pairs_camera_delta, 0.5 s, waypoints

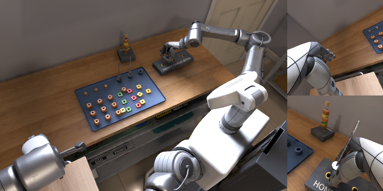R 127 -221 1280, -32 72 61, -65 -64 41, 0, tips 18 39 122, 19 62 123, 7 49 68, -11 46 60. L -280 190 637, -6 59 80, 69 61 -39, 104, tips 9 10 133, 25 -112 135, 6 -113 135, -11 -113 131. Camera 967, 6 -59 -80

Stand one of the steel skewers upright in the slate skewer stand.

R: position x=-5 y=+10 z=+1 rotation rx=+1.2 ry=+0.1 rz=+0.0 grip=-1 thumb thumb_x=+1 thumb_y=+8 thumb_z=-3 index index_x=+2 index_y=-9 index_z=-4 middle middle_x=+0 middle_y=-1 middle_z=+1 ring ring_x=+0 ring_y=+0 ring_z=+0 | L: position x=-1 y=+0 z=+0
